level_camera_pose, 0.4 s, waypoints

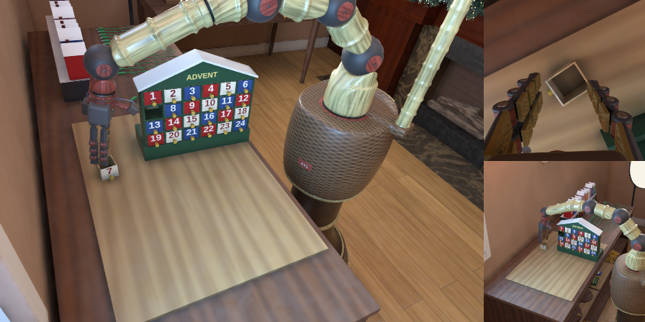R -330 674 779, -14 99 -1, -6 0 100, 59. Camera 778, 7 65 76, 99 -11 0
R418668445486599499494500600059

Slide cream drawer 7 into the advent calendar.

R420667441474595516550500586059
